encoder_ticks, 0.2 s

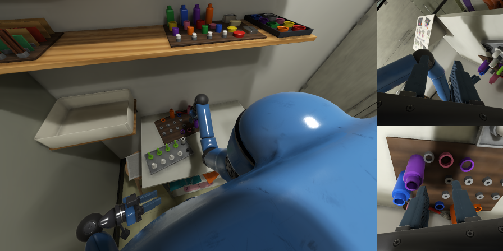R joints 30 19 97 9 -104 -32, 531 -436 946, 26 3 -97, -10 100 1, 37. L joints 0 -24 132 72 -106 -44, 241 10 1021, -17 -92 -36, 87 3 -50, 36. Torso joints 720. Base. Head -38 52. Camera 89 -47 1638, 48 -38 -79, -62 -78 0
2390,2266,3156,2154,861,1681,37,2044,1776,3553,2871,842,1552,36,720,0,0,2048,1612,2643

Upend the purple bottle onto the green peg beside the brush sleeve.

2416,2316,3097,2150,869,1667,37,2045,1777,3553,2872,842,1552,36,719,0,0,2048,1612,2643
